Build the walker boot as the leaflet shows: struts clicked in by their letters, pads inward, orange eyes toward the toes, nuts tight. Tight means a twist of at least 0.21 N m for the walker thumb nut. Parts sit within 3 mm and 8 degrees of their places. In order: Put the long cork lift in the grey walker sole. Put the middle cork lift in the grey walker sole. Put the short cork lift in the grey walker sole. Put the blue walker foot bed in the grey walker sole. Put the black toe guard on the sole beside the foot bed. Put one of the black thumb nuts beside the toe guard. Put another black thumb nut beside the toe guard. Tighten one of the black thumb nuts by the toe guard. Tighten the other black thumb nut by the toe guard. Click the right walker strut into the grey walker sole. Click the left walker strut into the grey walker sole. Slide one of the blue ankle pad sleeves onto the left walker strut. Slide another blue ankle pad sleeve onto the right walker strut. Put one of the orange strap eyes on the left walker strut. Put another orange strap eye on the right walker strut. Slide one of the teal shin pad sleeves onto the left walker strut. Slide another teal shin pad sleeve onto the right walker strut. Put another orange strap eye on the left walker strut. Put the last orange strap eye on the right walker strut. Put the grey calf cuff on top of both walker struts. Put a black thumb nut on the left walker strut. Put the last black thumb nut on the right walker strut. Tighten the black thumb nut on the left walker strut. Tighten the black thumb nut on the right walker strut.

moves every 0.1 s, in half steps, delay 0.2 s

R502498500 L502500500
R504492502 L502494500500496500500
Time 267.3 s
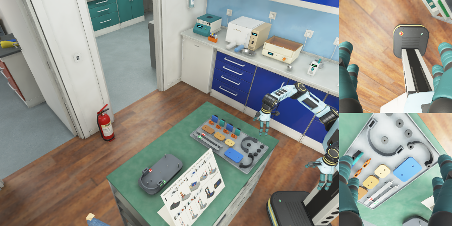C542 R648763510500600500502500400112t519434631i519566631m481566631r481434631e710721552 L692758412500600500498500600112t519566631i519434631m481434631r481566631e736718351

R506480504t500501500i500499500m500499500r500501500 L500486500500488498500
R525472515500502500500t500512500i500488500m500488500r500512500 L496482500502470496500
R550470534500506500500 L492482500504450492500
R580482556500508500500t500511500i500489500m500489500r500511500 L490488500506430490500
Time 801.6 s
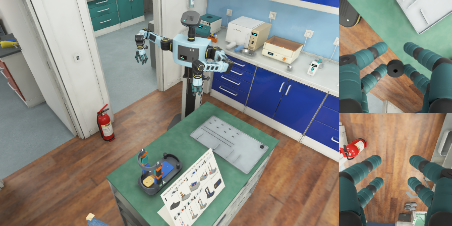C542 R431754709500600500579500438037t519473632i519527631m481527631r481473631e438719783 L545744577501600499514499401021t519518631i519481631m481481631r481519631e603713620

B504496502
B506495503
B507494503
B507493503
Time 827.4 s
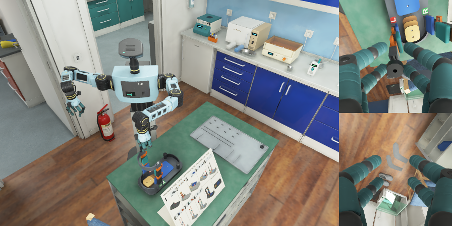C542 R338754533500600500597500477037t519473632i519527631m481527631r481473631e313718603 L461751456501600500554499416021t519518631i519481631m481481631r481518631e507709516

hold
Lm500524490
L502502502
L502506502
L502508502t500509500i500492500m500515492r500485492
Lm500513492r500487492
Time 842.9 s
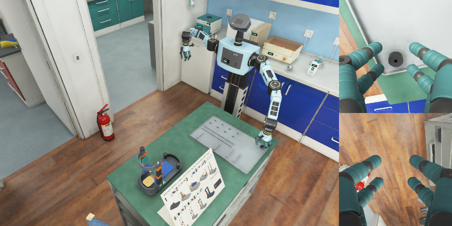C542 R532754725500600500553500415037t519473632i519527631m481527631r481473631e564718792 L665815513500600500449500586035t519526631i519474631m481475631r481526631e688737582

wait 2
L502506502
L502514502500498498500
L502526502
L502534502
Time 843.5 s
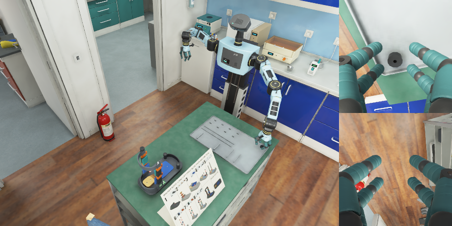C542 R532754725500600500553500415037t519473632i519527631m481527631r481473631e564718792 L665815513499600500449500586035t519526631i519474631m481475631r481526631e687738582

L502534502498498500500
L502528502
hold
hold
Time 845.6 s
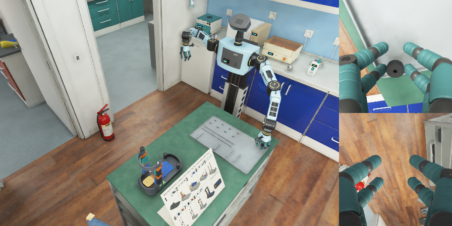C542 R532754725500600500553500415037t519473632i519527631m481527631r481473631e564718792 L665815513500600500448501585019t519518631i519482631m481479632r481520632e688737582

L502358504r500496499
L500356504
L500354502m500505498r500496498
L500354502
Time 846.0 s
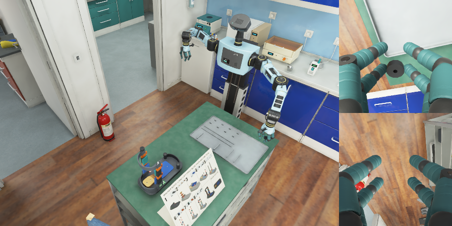C542 R532754725500600500553500415037t519473632i519527631m481527631r481473631e564718792 L665794513500600499448501585020t519518631i519482631m481480632r481520632e696728582

L500354502r500495498
L500354504
L500356504
L500364504m500505498
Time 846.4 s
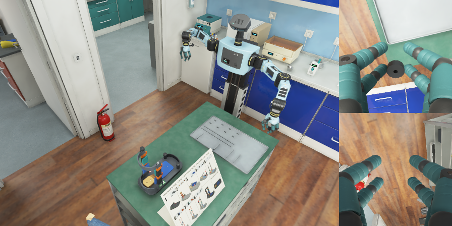C542 R532754725500600500553500415037t519473632i519527631m481527631r481473631e564718792 L665768513500600499448501585020t519518631i519482631m481480631r481520631e696719582

L500376504r500494498
L500402502
L500430502m500506499r500493499
L500462502r500493499
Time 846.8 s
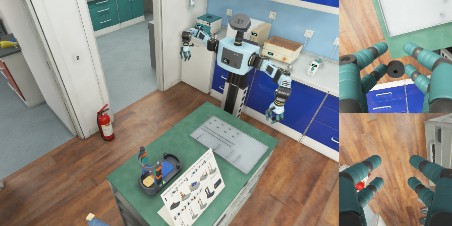C542 R532754725500600500553500415037t519473632i519527631m481527631r481473631e564718792 L665746513500600500448500585020t519518631i519482631m481480631r481520631e690711582

hold
L502494502r500493498
Lm500507498
hold
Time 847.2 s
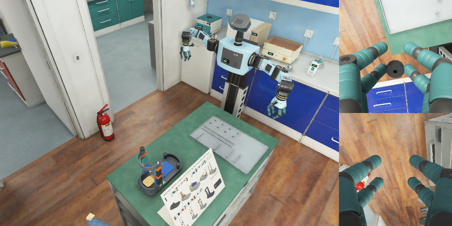C542 R532754725500600500553500415037t519473632i519527631m481527631r481473631e564718792 L665740513500600500448500585020t519518631i519482631m481480632r481519632e687708582

Lr500493498
L500492504m500508498
L498482506500502500500
L487468513500508500500m500508497
L467456524500518500500r500492497
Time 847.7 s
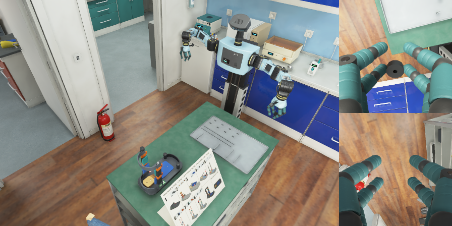C542 R532754725500600500553500415037t519473632i519527631m481527631r481473631e564718792 L665739513500600500448500585020t519518631i519482631m481480632r481519631e687707582

L442454541500532500500m500509497
L415462556500546500500
L399472567500556500500
L389482573500560500500
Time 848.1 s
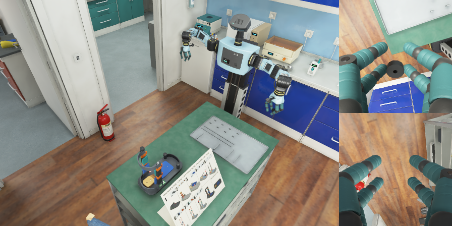C542 R532754725500600500553500415037t519473632i519527631m481527631r481473631e564718792 L658733517500600500458500591020t519518631i519482631m481480631r481519631e686706583

L386486575502562500500e478492501
L384488577502562502500m500509497e470484501
L384488577502562502500r500491497e464480504
L384488577502562502500m500510497e454478506
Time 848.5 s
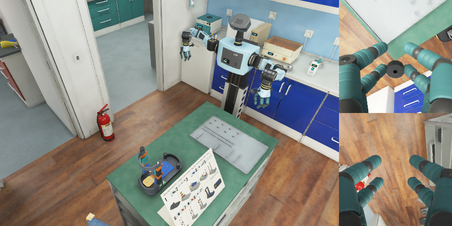C542 R532754725500600500553500415037t519473632i519527631m481527631r481473631e564718792 L640730528501600499490501600020t519518631i519482631m481480631r481519631e685705583

L384488577502562500500e444474509
L384486577502564500500e435472513
L384488577502564502500
L384490575502562502500m500510497
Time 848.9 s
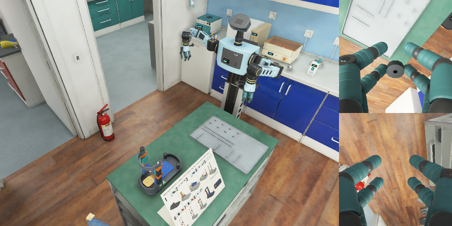C542 R532754725500600500553500415037t519473632i519527631m481527631r481473631e564718792 L619727541501600499529500596020t519518631i519482631m481481631r481519631e675701584

L393500569502558502500r500490497
L407516560500550502500
L434530545500538502500m500511497
L463536528
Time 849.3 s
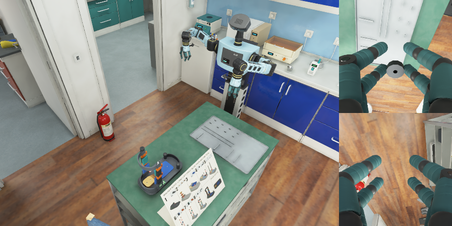C542 R532754725500600500553500415037t519473632i519527631m481527631r481473631e564718792 L602727551501600500557500582020t519518631i519482631m481481631r481519631e666699586

L485530513500512502500
L498518504
hold
Lm500511497r500489497
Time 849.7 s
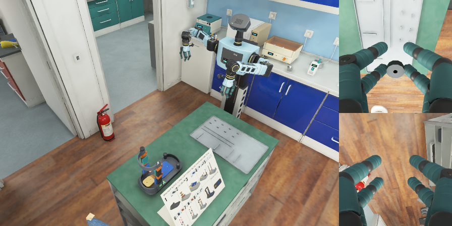C542 R532754725500600500553500415037t519473632i519527631m481527631r481473631e564718792 L595732556500600500568500574020t519518631i519482631m481481631r481519631e662701586

L502500502
hold
Lm500512496
hold
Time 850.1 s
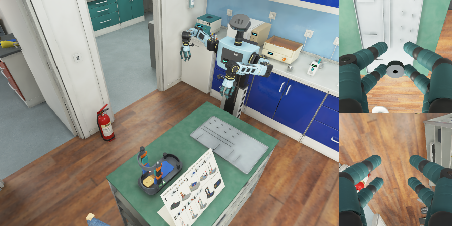C542 R532754725500600500553500415037t519473632i519527631m481527631r481473631e564718792 L595733556500600500568500574020t519518631i519482631m481481631r481519631e662701586

hold
B500496501
Lr500488496 B501488504
B502478506
B503469509
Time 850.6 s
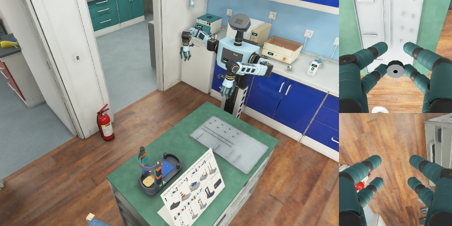C542 R532754725500600500553500415037t519473632i519527631m481527631r481473631e564718792 L595733556500600500568500574020t519518631i519482631m481481631r481519631e661701586

L494498508500500498500 B503462511
L496496508m500512496 B504455513
L500498504r500487496 B505448515
B506443517
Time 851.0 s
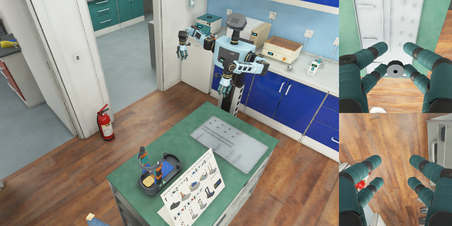C542 R520754730500600500555500417037t519473632i519527631m481527631r481473631e548718799 L588733563500600500565500576020t519518631i519482631m481481631r481519631e652701597

B506439518
B506437518
B506435519
B506435519
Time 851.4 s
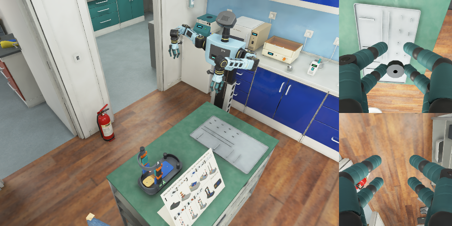C542 R500754738500600500559500419037t519473632i519527631m481527631r481473631e524718809 L576733574500600500562500579020t519518631i519482631m481481631r481519631e638701612

Lm500513495 B506437519
B506440518
Lr500486495 B506444516
B505449515
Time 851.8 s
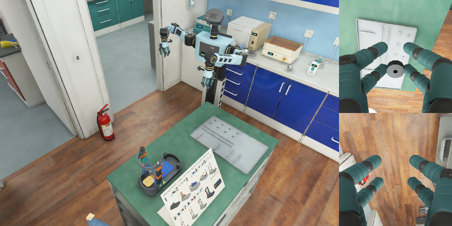C542 R477754747500600500563500423037t519473632i519527631m481527631r481473631e498718818 L562732587500600500557500582020t519518631i519482631m481481631r481519631e622701627

B504455513
B503462511
B503471508
B502480506
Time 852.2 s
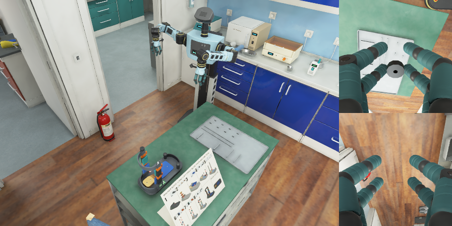C542 R459754752500600500566500425037t519473632i519527631m481527631r481473631e478718824 L550733596500600500554500584020t519518631i519482631m481481631r481519631e610701638

B501489503
hold
B501500501
Lr500485495 B503499501
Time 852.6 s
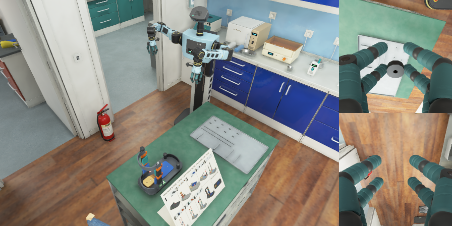C542 R453754754500600500567500426037t519473632i519527631m481527631r481473631e472718825 L546733599500600500553500585020t519518631i519482631m481481631r481519631e606701641

B504498502
Lm500514495 B505497502
B506497503
Lr500485494 B508496503
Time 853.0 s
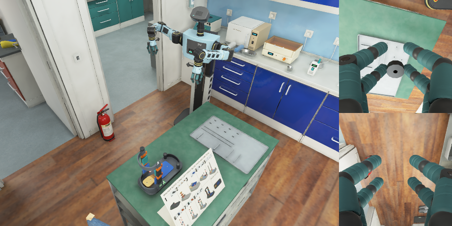C542 R453754753500600500568500426037t519473632i519527631m481527631r481473631e471718824 L547733598500600500553500585020t519518631i519482631m481481631r481519631e605701641

B509496503
B509496503
B509496504
B510495504
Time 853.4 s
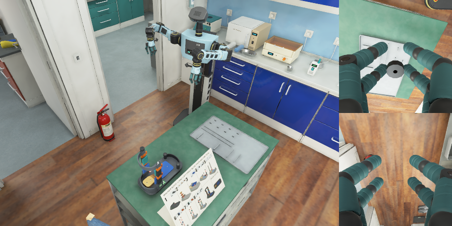C542 R449754750500600500568500427037t519473632i519527631m481527631r481473631e467718821 L544733596500600500552500586020t519518631i519482631m481481631r481519631e603701639

B510495504
B510495504
B509495504
Lm500515495 B509495503
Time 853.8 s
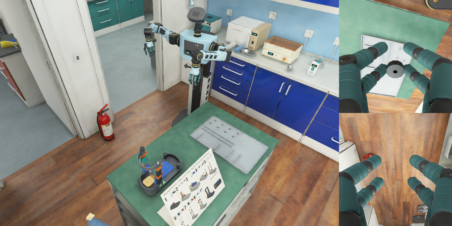C542 R446754746500600500569500428037t519473632i519527631m481527631r481473631e464718819 L542733594500600500551500586020t519518631i519482631m481481631r481519631e601701637

B508496503
B507497503
B506497502
Lr500485495 B505498502
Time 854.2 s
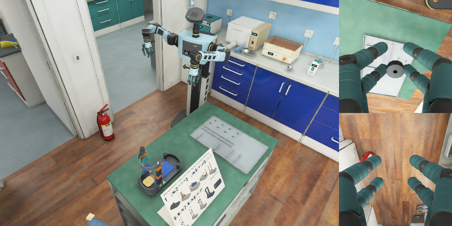C542 R442754743500600500570500428037t519473632i519527631m481527631r481473631e459718816 L540733591500600500550500587020t519518631i519482631m481481631r481519631e599701635

B504498501
hold
hold
B501500501
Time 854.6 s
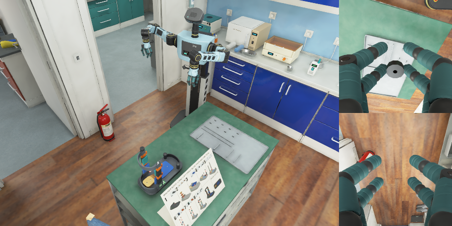C542 R440754741500600500570500429037t519473632i519527631m481527631r481473631e457718814 L539733590500600500550500587020t519518631i519482631m481481631r481519631e597701634

Lm500516495 B502499501
B504498502
Lr500484495 B505497502
B507497503
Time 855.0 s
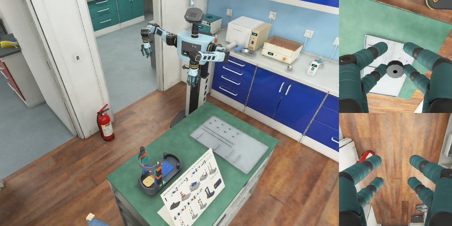C542 R440754741500600500570500429037t519473632i519527631m481527631r481473631e456718813 L539732590500600500549500587020t519518631i519482631m481481631r481519631e597701634

Lm500516494r500484494 B508496503
L504498502 B508496503
B509496503
B509496504
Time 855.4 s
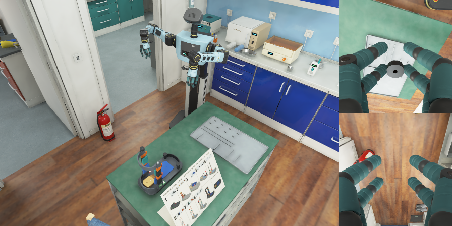C542 R437754738500600500571500429037t519473632i519527631m481527631r481473631e453718810 L537733588500600500549500587020t519518631i519482631m481481631r481519631e595701632

B510495504
Lr500484494 B510495504
B510495504
B509495504
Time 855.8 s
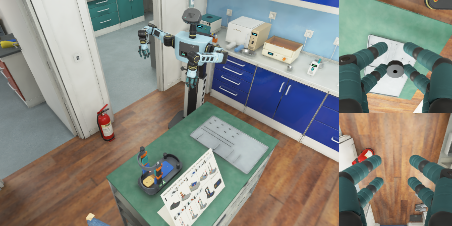C542 R434754734500600500572500430037t519473632i519527631m481527631r481473631e448718806 L536732585500600500548500588020t519518631i519482631m481481631r481519631e593701630

B508496503
B507497503
Lm500517493 B506497502
B505497502
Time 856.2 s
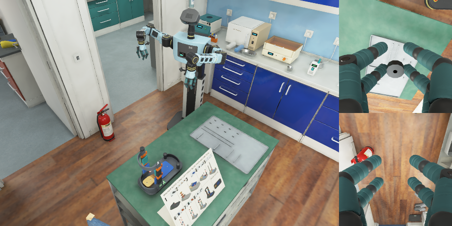C542 R430754731500600500572500431037t519473632i519527631m481527631r481473631e445718803 L534733583500600500547500588020t519518631i519482631m481481631r481519631e591701629

B504498501
B503499501
Lr500483493
B501499501
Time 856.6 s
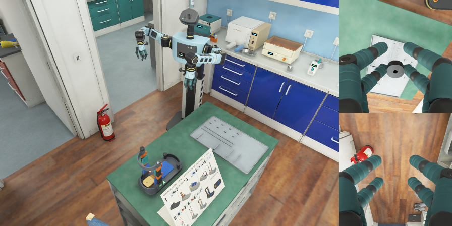C542 R429754729500600500573500431037t519473632i519527631m481527631r481473631e443718802 L533732581500600500547500589020t519518631i519482631m481481631r481519631e590701628

B502499501
B504498501
B505498502
B506497503
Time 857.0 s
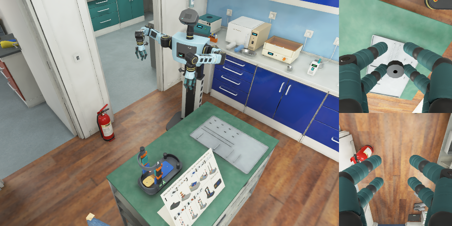C542 R428754728500600500573500431037t519473632i519527631m481527631r481473631e442718801 L533732581500600500546500589020t519518631i519482631m481481631r481519631e589701627

B507496503
B509495503
B509495504
Lm500517493 B510496504
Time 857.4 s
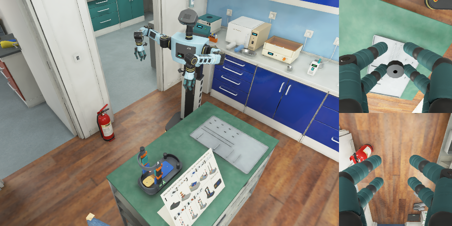C542 R426754725500600500573500432037t519473632i519527631m481527631r481473631e438718798 L531733579500600500546500589020t519518631i519482631m481481631r481519631e587701626

B510496504
B510495503
B509495504
B509496504
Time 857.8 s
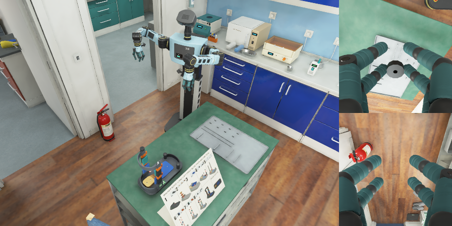C542 R423754722500600500574500433037t519473632i519527631m481527631r481473631e435718795 L530732577500600500545500589020t519518631i519482631m481481631r481519631e585701624

B508496503
B507496502
Lr500482493 B506497502
B505498502
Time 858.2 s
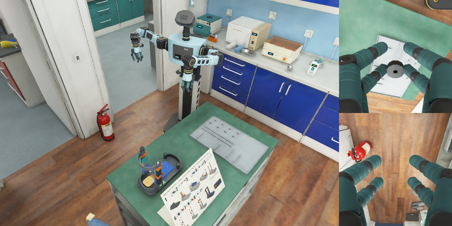C542 R419754719500600500575500433037t519473632i519527631m481527631r481473631e431718792 L528732574500600500544500590020t519518631i519482631m481481631r481519631e583701622

Lm500518493 B503498502
hold
B501500500
B502500500
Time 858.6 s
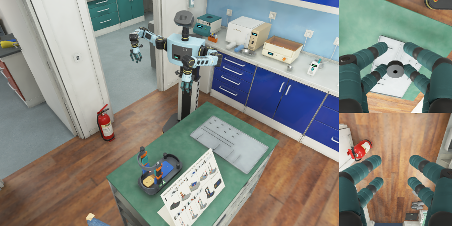C542 R418754716500600500575500434037t519473632i519527631m481527631r481473631e429718790 L527733573500600500543500590020t519518631i519482631m481481631r481519631e582701621

B503499501
B504498502
B506497502
B507496503
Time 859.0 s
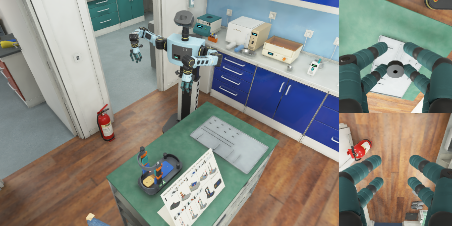C542 R417754716500600500575500434037t519473632i519527631m481527631r481473631e428718789 L527732572500600500543500590020t519518631i519482631m481481631r481519631e581701620

B508496503
B509496503
B510495504
B510495504
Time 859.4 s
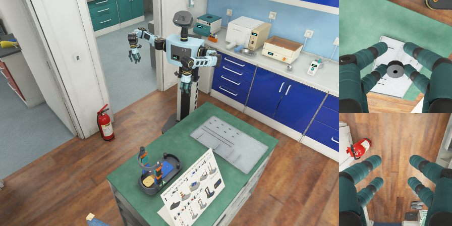C542 R414754713500600500576500435037t519473632i519527631m481527631r481473631e425718786 L525733570500600500543500591020t519518631i519482631m481481631r481519631e579701619

B509495504
B509496503
B509495504
B509496504
